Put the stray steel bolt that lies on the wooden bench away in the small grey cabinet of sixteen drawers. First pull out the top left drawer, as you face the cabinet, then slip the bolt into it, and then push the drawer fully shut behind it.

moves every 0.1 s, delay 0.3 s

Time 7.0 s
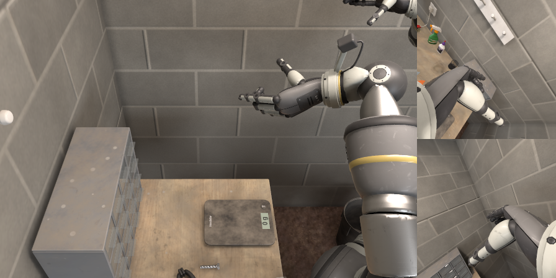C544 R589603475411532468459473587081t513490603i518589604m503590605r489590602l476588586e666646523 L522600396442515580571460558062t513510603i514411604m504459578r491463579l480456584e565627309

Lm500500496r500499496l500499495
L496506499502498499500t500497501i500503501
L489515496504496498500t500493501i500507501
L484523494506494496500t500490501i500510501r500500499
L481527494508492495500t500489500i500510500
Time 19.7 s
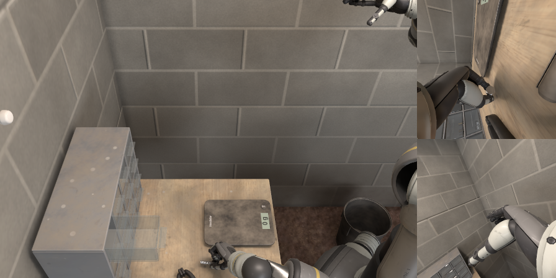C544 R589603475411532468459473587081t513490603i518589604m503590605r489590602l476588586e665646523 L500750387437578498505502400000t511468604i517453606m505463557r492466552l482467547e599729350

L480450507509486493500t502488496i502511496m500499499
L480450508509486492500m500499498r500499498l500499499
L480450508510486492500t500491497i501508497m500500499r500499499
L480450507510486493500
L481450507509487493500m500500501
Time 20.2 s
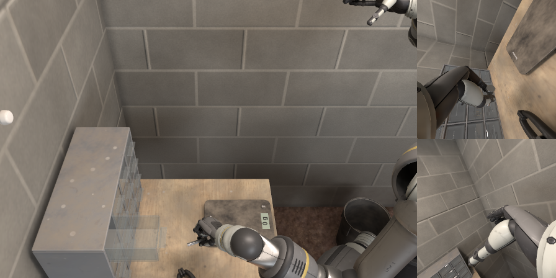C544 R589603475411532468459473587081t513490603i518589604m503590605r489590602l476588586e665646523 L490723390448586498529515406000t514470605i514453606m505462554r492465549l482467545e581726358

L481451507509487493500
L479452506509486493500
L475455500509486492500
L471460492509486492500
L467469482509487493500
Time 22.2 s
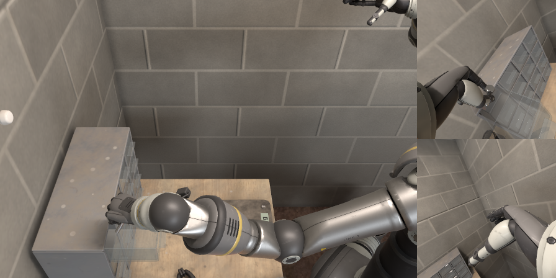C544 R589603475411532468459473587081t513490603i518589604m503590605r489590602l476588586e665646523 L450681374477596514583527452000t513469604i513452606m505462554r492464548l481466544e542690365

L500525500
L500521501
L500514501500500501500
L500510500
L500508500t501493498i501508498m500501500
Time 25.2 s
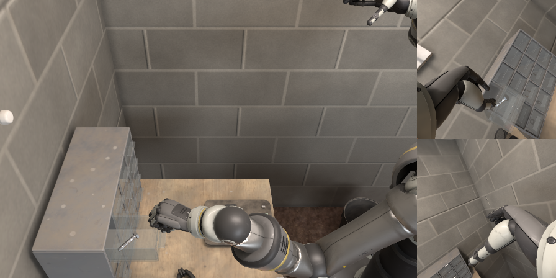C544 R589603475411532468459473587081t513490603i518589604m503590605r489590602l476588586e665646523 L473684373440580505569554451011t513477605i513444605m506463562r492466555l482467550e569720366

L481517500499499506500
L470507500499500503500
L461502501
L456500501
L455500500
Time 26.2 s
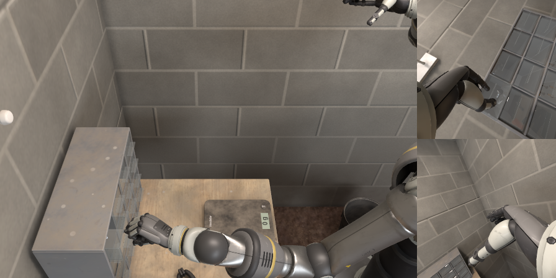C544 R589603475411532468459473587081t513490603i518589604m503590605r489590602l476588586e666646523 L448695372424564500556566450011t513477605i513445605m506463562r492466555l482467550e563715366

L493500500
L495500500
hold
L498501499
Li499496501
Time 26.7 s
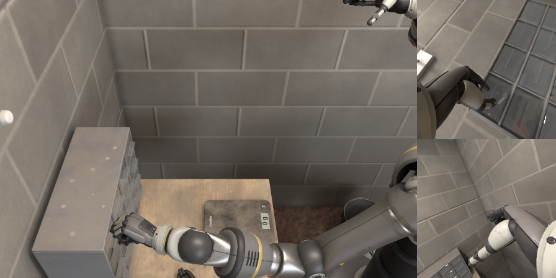C544 R589603475411532468459473587081t513490603i518589604m503590605r489590602l476588586e666646523 L443695372423564500556566450010t513477605i513446605m506463562r492466555l482467550e559713366

Lt500501500i499494501
L507501499t500504500i499489501
L519500499t500508500i499484501
L534494500t500510500i500486500
L546486500t500511500i500491500
L550481499t500512500i500492500
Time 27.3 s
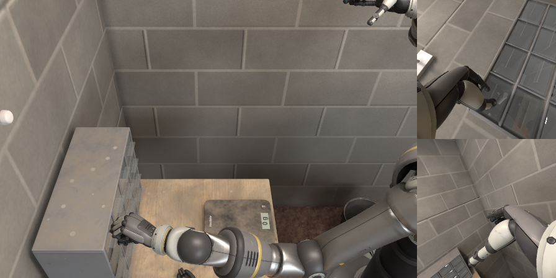C544 R588603475411532468459473587081t513490603i518589604m503590605r489590602l476588586e666646523 L445695372423564500556566450015t513479605i513441605m506463562r492466555l482467550e562715367

L549478499t500512500i500492500e522514500
L540480500t500512500i500490500e516510498
L530486500t500512500i500489500e511506499
L517492500t500511499i500489499e506503500
L506497500t500509498i500492498e502501499
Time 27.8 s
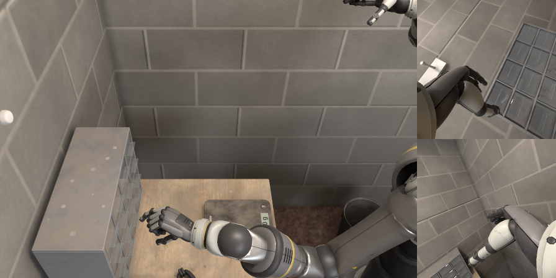C544 R589603475411532468459473587081t513490603i518589604m503590605r489590602l476588586e665647523 L470686372423564500556566450039t513496605i512424605m506463562r492466555l482467550e574723368

hold
hold
Lt500501500
hold
hold
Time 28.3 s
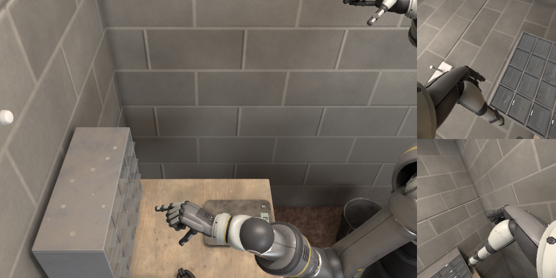C544 R589603475411532468459473587081t513490603i518589604m503590605r489590602l476588586e666646523 L476683372423564500556566450059t513510603i512413605m506463562r492466555l482467550e576724367

hold
hold
hold
hold
hold
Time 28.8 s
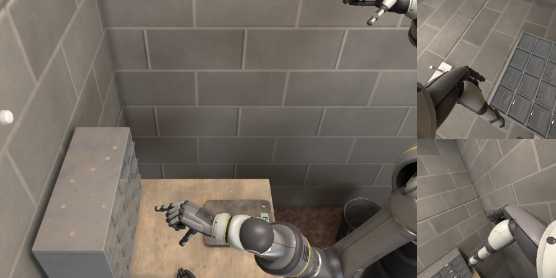C544 R589603475411532468459473587081t513490603i518589604m503590605r489590602l476588586e666646523 L476683372423564500556566450059t513511603i512414605m506463562r492466555l482467550e576724367

hold
hold
hold
hold
hold
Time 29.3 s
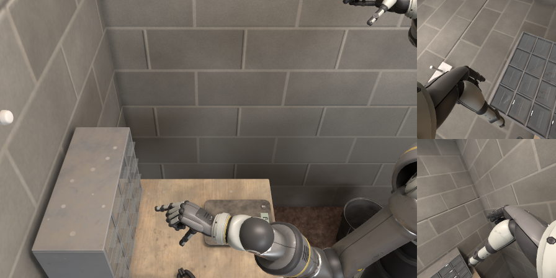C544 R589603475411532468459473587081t513490603i518589604m503590605r489590602l476588586e666646523 L476683372423564500556566450059t513511603i512414605m506463562r492466555l482467550e576724367

done
